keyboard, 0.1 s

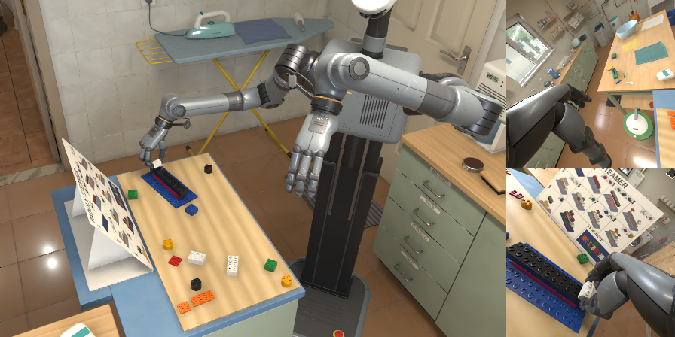R -301 1110 1430, 1 100 -2, -72 0 -69, 25, tips 17 25 123, 25 67 124, 6 66 124, -14 43 56. L 140 653 826, 0 100 0, 35 0 94, 96, tips 17 13 122, 29 -106 123, 6 -107 125, -18 -107 121. Camera 1191, 3 62 79, 100 -5 0

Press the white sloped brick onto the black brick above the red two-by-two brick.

R> f1 x15
